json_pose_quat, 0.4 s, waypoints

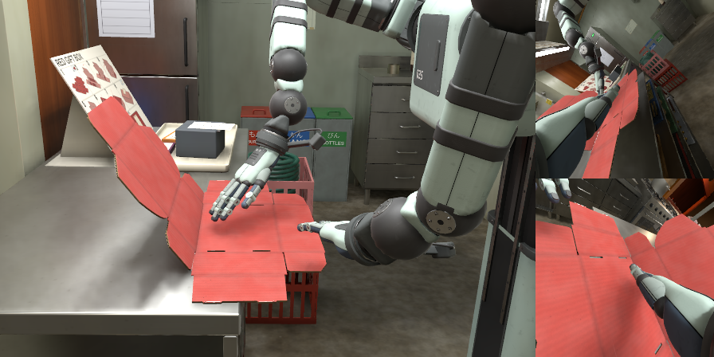R 410 -7 880, -14 -1 -99, 84 53 -13, 24, tips 46 87 62, 22 121 82, 4 128 86, -15 122 82. L 299 218 876, 13 -31 -94, -34 88 -34, 24, tips 47 -87 62, 22 -121 81, 4 -127 88, -15 -122 82. Base. Camera 426 907 1244, -3 -95 -31, -100 2 2
{"right": {"position": [0.410, -0.007, 0.880], "rotation": [0.060, -0.483, -0.873, 0.040], "gripper": 0.024, "thumb": [0.046, 0.087, 0.062], "index": [0.022, 0.121, 0.082], "middle": [0.004, 0.128, 0.086], "ring": [-0.015, 0.122, 0.082]}, "left": {"position": [0.299, 0.218, 0.876], "rotation": [0.035, -0.179, 0.969, -0.167], "gripper": 0.024, "thumb": [0.047, -0.087, 0.062], "index": [0.022, -0.121, 0.081], "middle": [0.004, -0.127, 0.088], "ring": [-0.015, -0.122, 0.082]}, "base": [0.000, 0.000, 0.000]}

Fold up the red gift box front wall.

{"right": {"position": [0.406, -0.005, 0.904], "rotation": [0.132, -0.515, -0.834, 0.148], "thumb": [0.046, 0.087, 0.063], "index": [0.022, 0.120, 0.082], "ring": [-0.015, 0.121, 0.082]}, "left": {"position": [0.245, 0.156, 0.842], "rotation": [0.043, -0.195, 0.958, -0.206], "thumb": [0.047, -0.088, 0.062], "index": [0.022, -0.122, 0.080], "middle": [0.004, -0.129, 0.085], "ring": [-0.015, -0.122, 0.081]}}
